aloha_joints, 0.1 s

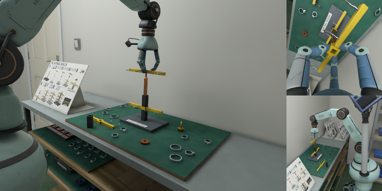R joints 6 23 81 1 68 -7, 530 -51 271, 0 0 -100, 100 2 0, 24, tips 0 -20 145, 18 10 145, -18 10 145. Torso joints 271. Base. Camera -156 -604 356, 75 62 -23, 64 -76 4
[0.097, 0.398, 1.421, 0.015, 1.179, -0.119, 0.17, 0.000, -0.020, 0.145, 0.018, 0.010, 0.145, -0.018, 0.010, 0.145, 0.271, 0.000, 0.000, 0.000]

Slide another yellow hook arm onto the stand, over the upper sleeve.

[0.094, 0.406, 1.441, 0.009, 1.149, -0.108, 0.07, 0.000, 0.002, 0.133, -0.011, -0.006, 0.125, 0.011, -0.006, 0.126, 0.271, 0.000, 0.000, 0.000]
